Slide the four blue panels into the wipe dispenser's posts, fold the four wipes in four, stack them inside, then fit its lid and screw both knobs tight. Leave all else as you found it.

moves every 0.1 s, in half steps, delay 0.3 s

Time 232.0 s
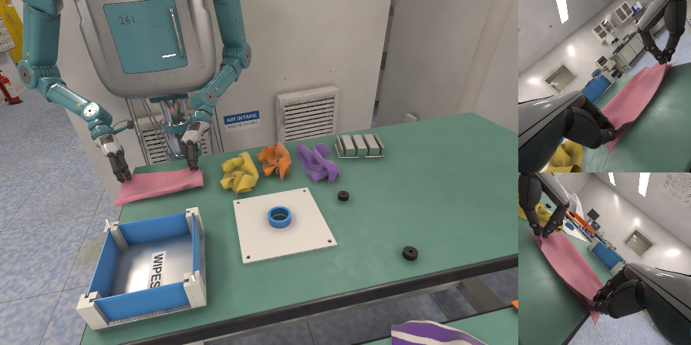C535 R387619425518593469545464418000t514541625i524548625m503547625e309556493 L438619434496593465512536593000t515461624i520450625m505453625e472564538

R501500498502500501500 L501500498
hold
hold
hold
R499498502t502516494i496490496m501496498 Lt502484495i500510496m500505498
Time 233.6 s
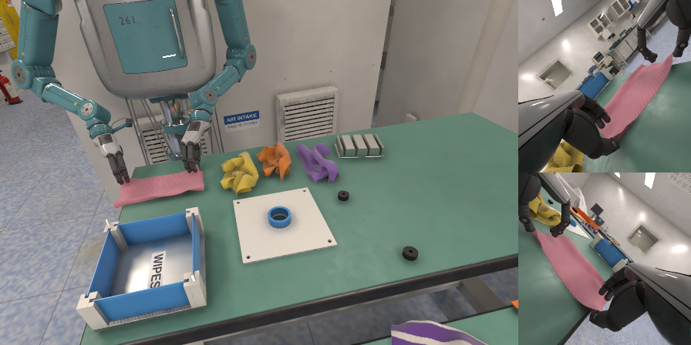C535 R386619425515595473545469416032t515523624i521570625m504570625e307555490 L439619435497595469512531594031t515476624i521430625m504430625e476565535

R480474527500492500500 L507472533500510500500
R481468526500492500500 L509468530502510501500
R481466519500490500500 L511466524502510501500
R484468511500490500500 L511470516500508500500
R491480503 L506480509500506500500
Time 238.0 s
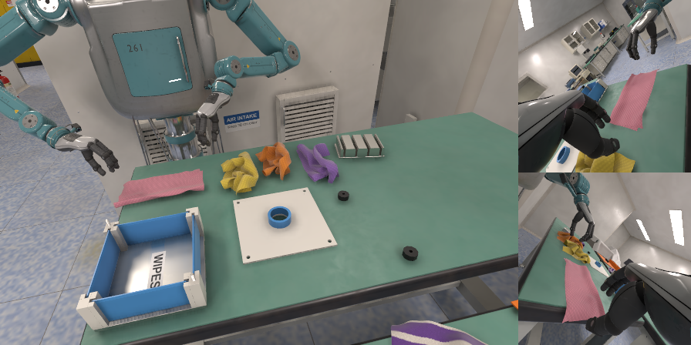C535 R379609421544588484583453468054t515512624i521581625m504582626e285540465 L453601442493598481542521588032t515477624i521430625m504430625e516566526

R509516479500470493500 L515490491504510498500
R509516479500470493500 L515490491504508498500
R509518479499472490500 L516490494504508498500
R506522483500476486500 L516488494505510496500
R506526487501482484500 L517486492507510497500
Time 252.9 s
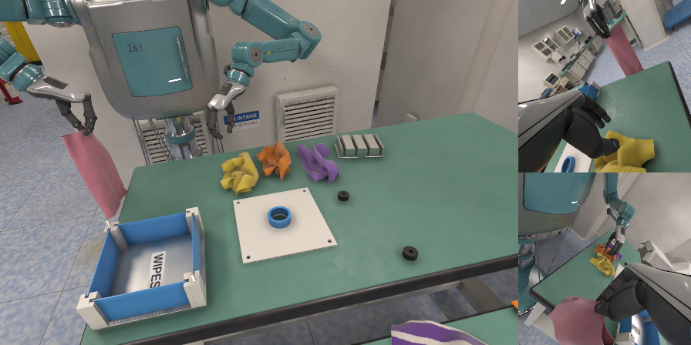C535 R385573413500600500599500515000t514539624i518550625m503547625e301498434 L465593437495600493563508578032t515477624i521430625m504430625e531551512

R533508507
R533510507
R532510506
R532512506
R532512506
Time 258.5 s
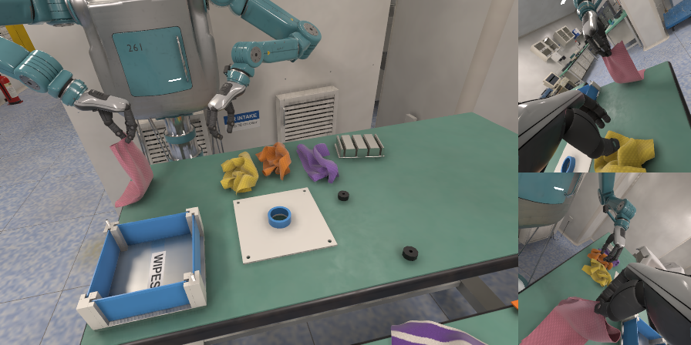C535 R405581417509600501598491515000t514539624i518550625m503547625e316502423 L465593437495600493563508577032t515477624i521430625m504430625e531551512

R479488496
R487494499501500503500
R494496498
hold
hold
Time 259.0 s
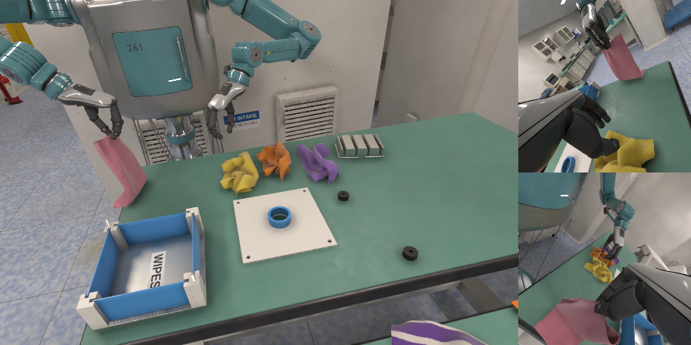C535 R398577416506600501599494515000t514539624i518550625m503547625e310500427 L465593437495600493563508577032t515477624i521430625m504430625e531551512

hold
hold
hold
hold
hold
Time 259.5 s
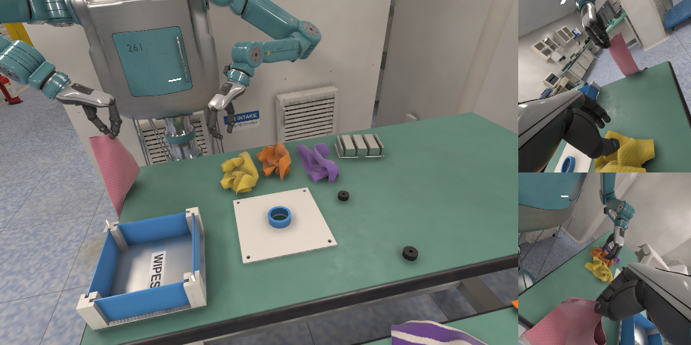C535 R398577416506600501599494515000t514539624i518550625m503547625e310499427 L465593437495600493563508577032t515477624i521430625m504430625e531551512

hold
hold
hold
hold
hold
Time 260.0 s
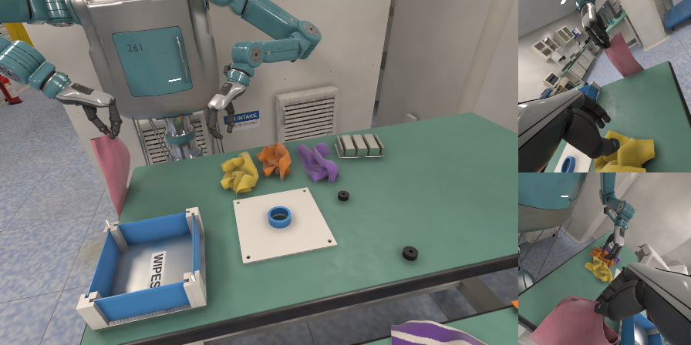C535 R398577416506600501599494515000t514539624i518550625m503547625e310499427 L465593437495600493563508577032t515477624i521430625m504430625e531551512

hold
R503502499
R504506500
R509510501
R515514503
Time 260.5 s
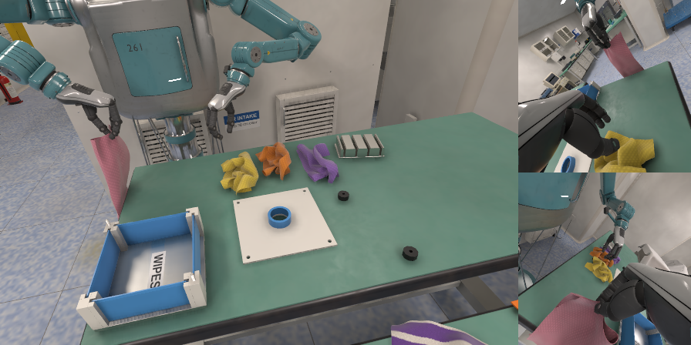C535 R398577416506600501599494515000t514539624i518550625m503547625e310499427 L465593437495600493563508577032t515477624i521430625m504430625e531551512

R519516503
R521518504
R521518504
R521518504
R521520504499498497500
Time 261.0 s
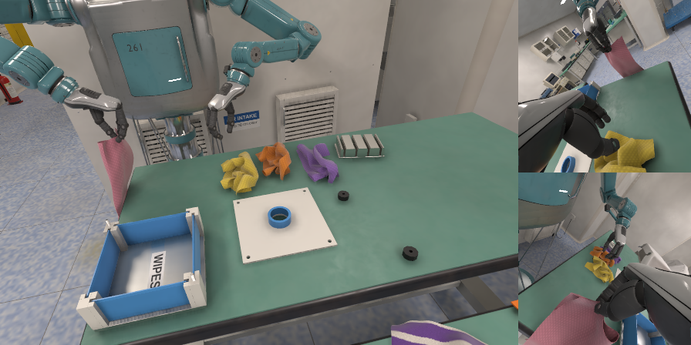C535 R401580416505600501599494515000t514539624i518550625m503547625e313500425 L465593437495600493563508577032t515477624i521430625m504430625e531551512

R521520504
R521520504
R522520502
R522520502
R521518504
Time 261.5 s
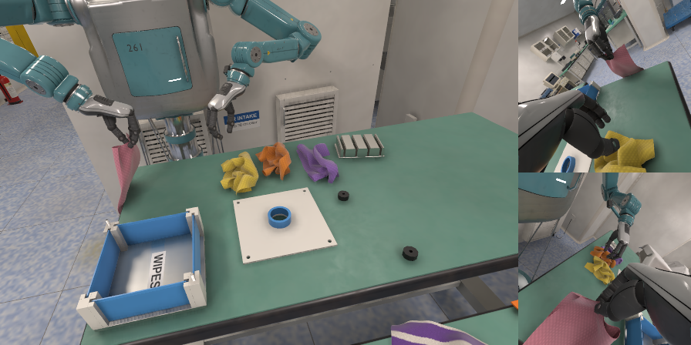C535 R407586417507600501599493516000t514539624i518550625m503547625e319502422 L465593437495600493563508577032t515477624i521430625m504430625e531551512

R521518504
R521520504
R521520504
R521520504501500498500
R522518502
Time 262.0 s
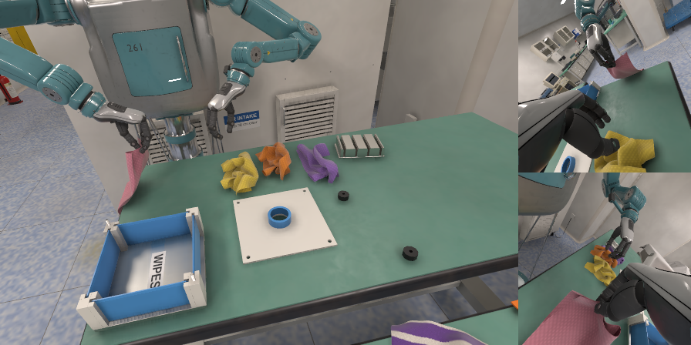C535 R413591418507600501599493516000t514539624i518550625m503547625e327504419 L465593437495600493563508577032t515477624i521430625m504430625e531551512

R524518504
R523520505
R521520504
R521520504
R521520501
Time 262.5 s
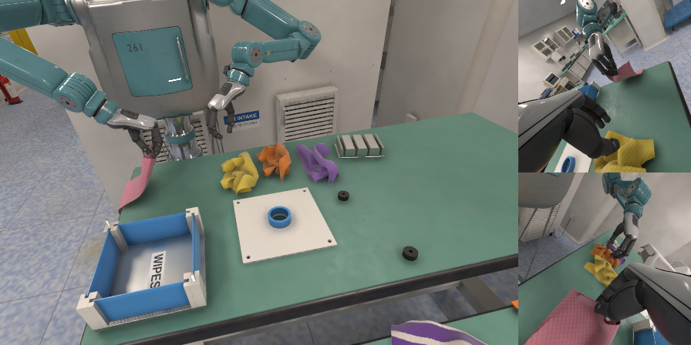C535 R419596419507600501598493516000t514539624i518550625m503547625e334507417 L465593437495600493563508577032t515477624i521430625m504430625e531551512

R522518502499500497500
R521518504
R521518504
R522520502
R519518503
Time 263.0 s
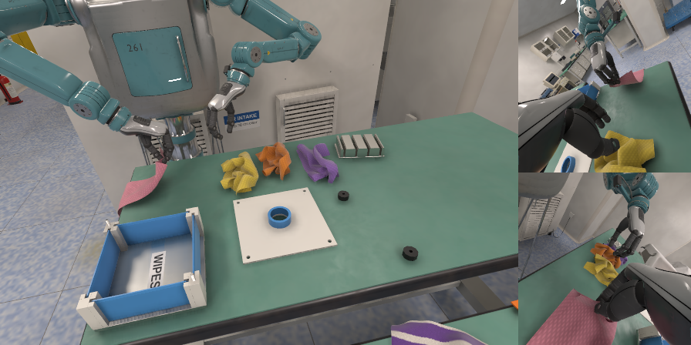C535 R425601420508600501598492516000t514539624i518550625m503547625e341510416 L465593437495600493563508577032t515477624i521430625m504430625e531551512

R517514504
R511510502
R507508500
hold
R502500501
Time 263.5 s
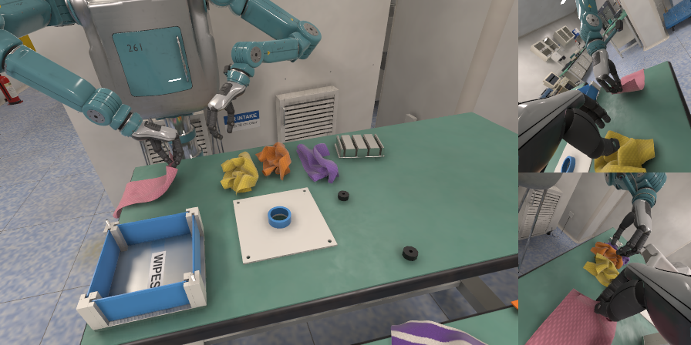C535 R430606421508600501598491516000t514539624i518550625m503547625e348512415 L465593437495600493563508577032t515477624i521430625m504430625e531551512

hold
hold
hold
hold
hold
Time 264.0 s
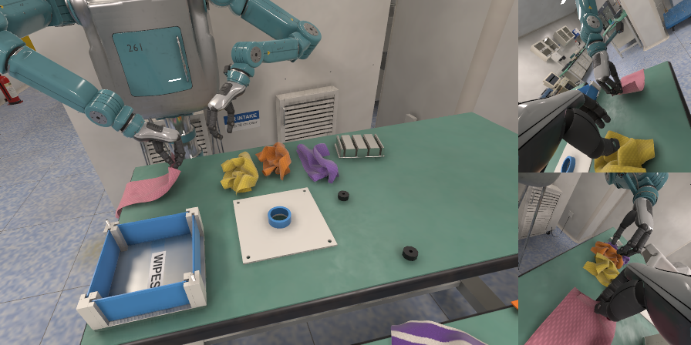C535 R430606421508600501598491516000t514539624i518550625m503547625e349513415 L465593437495600493563508577032t515477624i521430625m504430625e531551512

R503500499
R504500500
R508500503
R511500502500502500500
R509500501
R507500500
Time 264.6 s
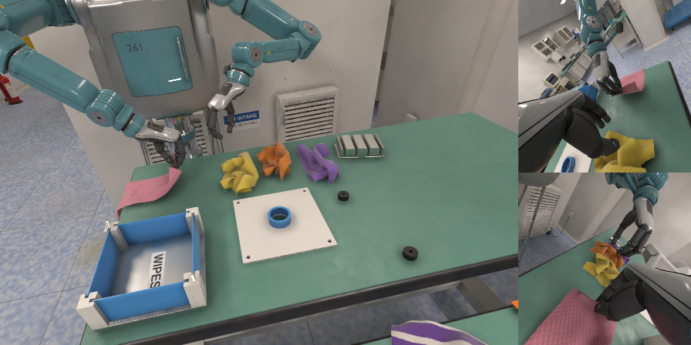C535 R431606421508600501598491516000t514539624i518550625m503547625e350513415 L465593437495600493563508577032t515477624i521430625m504430625e531551512

hold
hold
hold
R496498500501500498500
R489496498
R479494496500500496500
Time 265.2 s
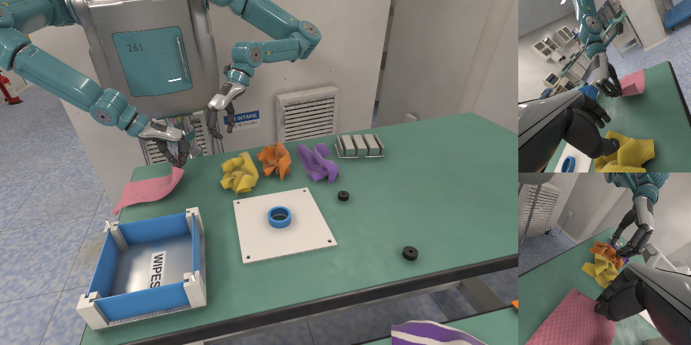C535 R433606422509600501598491515000t514539624i518550625m503547625e353512415 L465593437495600493563508577032t515477624i521430625m504430625e531551512

R473492494502500494500
R467492495502500494500
R466494494502500494500
R466498494501498491500
R461500494502498489500
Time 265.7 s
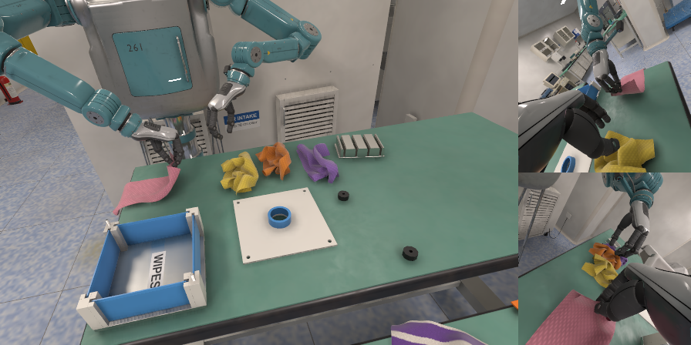C535 R429605421511599502598488515000t514539624i518550625m503547625e345514415 L465593437495600493563509577032t515477624i521430625m504430625e531551512

R459502493503500488500
R459504493501500487500
R459504493501500487500
R459504493501500487500
R460508491504500486500
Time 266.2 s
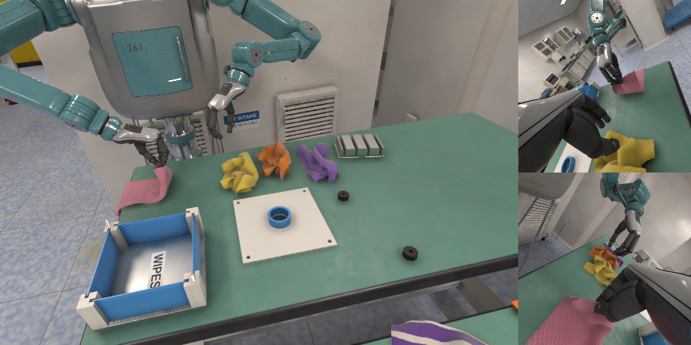C535 R419604419520598503597480515000t514538624i518550625m503546625e327525420 L465593437495600493563509577032t515477624i521430625m504430625e531551512

R462510492504500486500
R462514492503500485500
R462518492501500484500
R461518494501500484500
R464518493503500485500
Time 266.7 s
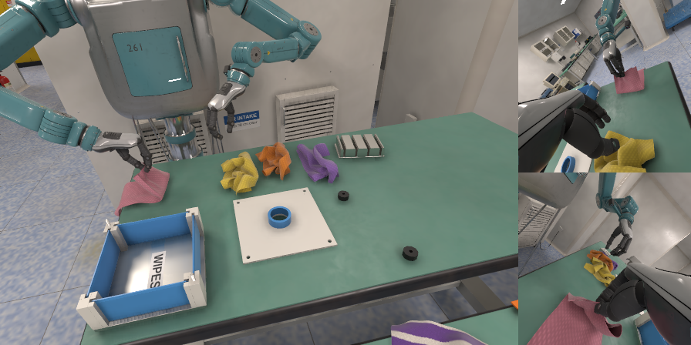C535 R409606417532595506594468515000t514538624i518550625m503546625e312537431 L465593437495600493563508577032t515477624i521430625m504430625e531551512

R467518493503500485500
R468518494501500487500
R474514495502500489500
R483508496502500494500
R494504498
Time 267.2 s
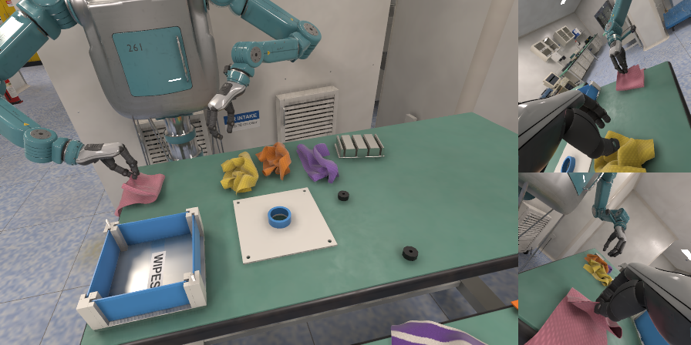C535 R400610415545589507588455514000t514538624i518550625m503546625e306546441 L465593437495600493563508577032t515477624i521430625m504430625e531551512

hold
R499502502500500500500
hold
R500500500
hold
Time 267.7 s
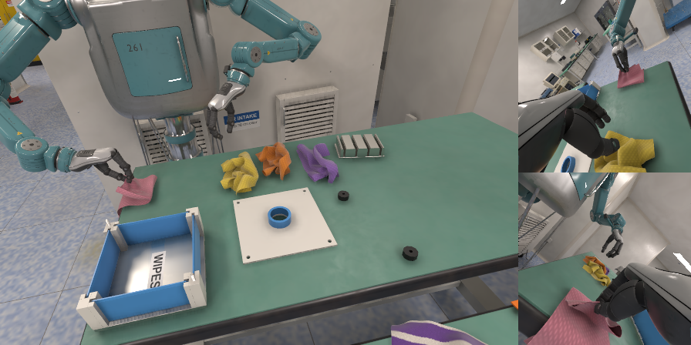C535 R396612415549587508586450513000t514538624i518550625m503546625e305549444 L465593437495600493563508577032t515477624i521430625m504430625e531551512

hold
hold
hold
hold
hold
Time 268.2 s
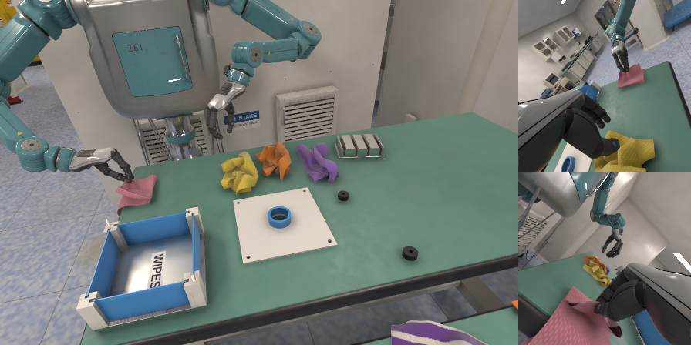C535 R396612415549587508586450513000t514538624i518550625m503546625e305549444 L465593437495600493563508577032t515477624i521430625m504430625e531551512

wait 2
R500498500 L500498500
R500488500e500494504 L500488500e504484498
R500474500e501478506 L500474500e504468498
R500460500e501462506 L500460500e503456499
R500448500e500454504 L500450500e502452501
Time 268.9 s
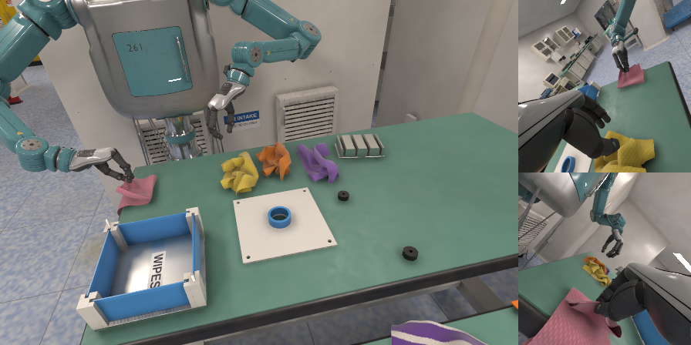C535 R396612415549587508586450513000t514538624i518550625m503546625e305549444 L465592437495600493563508578032t515477624i521430625m504430625e531551512

R500446500e500452504 L500446500e502452501
R500452500e500454504 L500450500e500454500
R500458500e502458504 L500458500e499456502
R500458500e502460504 L500460500e499456502
R500460500e504460505 L500462500e498458503
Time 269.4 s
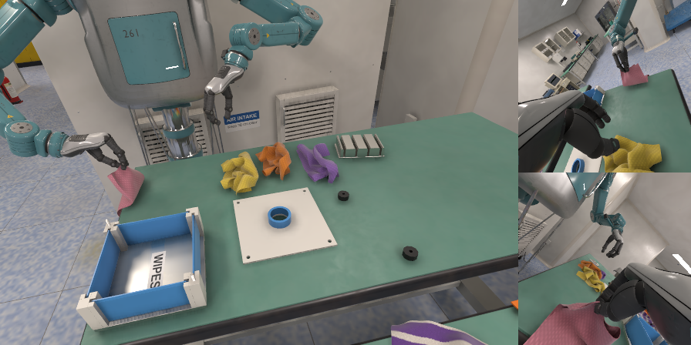C535 R396600415549587508586450513000t514538624i518550625m503546625e305539445 L465580437495600493563509578032t515477624i521430625m504430625e532540511

R500460500e504458505 L500458500e499456502
R500458500e503458502 L500458500e499456502
R500464500e505462503 L500464500e499458502
R500478500e508472505 L500478500e496468502
hold
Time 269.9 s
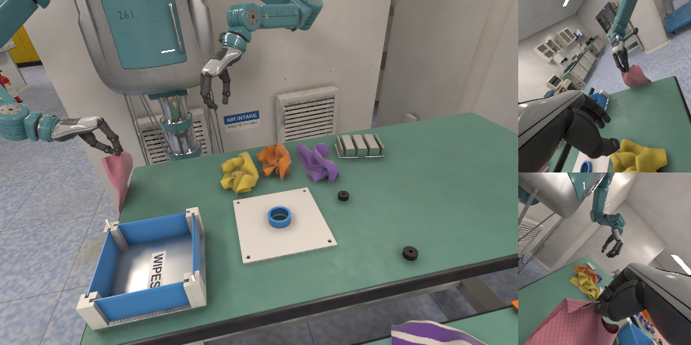C535 R396588415549587508586450513000t514538624i518550625m503546625e306528447 L465569437495600493563509577032t515477624i521430625m504430625e532528511

hold
hold
hold
hold
hold
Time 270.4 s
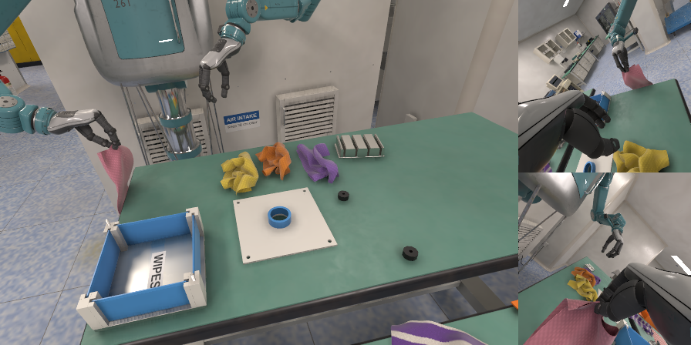C535 R396585415549587508586450513000t514538624i518550625m503546625e307523447 L465566437495600493563508577032t515477624i521430625m504430625e531522512

hold
Re499494494
Re501480484
Re502468475
Re504466472
Re506468473
Re507468474
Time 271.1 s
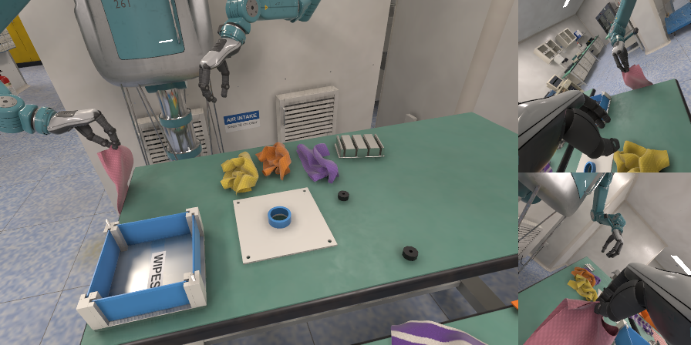C535 R396585415549587508586450513000t514538624i518550625m503546625e307521446 L465565437495600493563508577032t515477624i521430625m504430625e531522512

Re512468474
Re514468475
Re515468474
Re516470475
Re518470476
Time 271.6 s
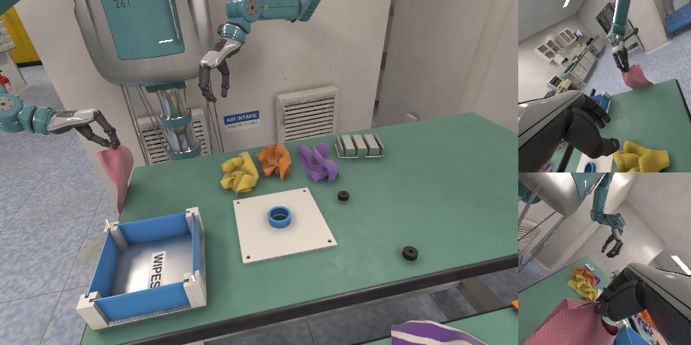C535 R396585415549587508586450513000t514538624i518550625m503546625e308512439 L465565437495600493563508578032t515477624i521430625m504430625e531522512

Re522470476
Re521472478
R500494500501502503500
R501486503500504507500
R501474503499508513500
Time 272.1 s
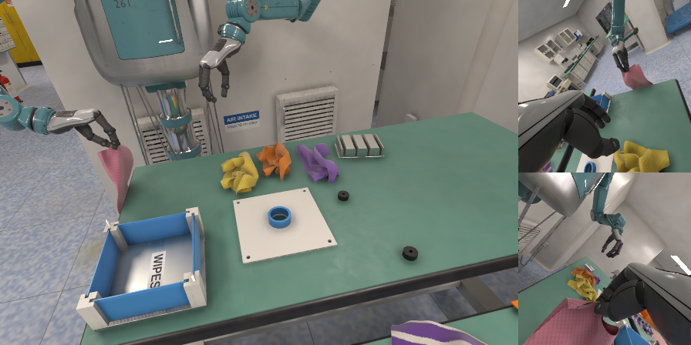C535 R396585415549587508586450513000t514538624i518550625m503546625e313504433 L465565437495600493563508578032t515477624i521430625m504430625e531522512

R502466504498510518500
R504456505499512521500
R504452505499514523500
R502452504500516526500
R502454504499516523500
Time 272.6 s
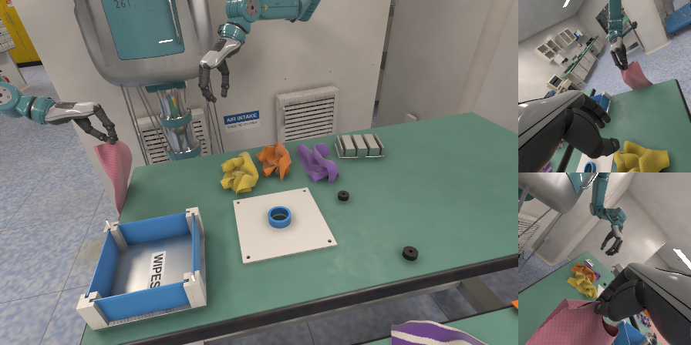C535 R396580415542591505590458509000t514538624i518550625m503546625e312495431 L465565437495600493563508577032t515477624i521430625m504430625e531522512

R504462505500520519500
R503470507502522516500
R502476508502524511500
R503480507502528508500
R503484507502530508500
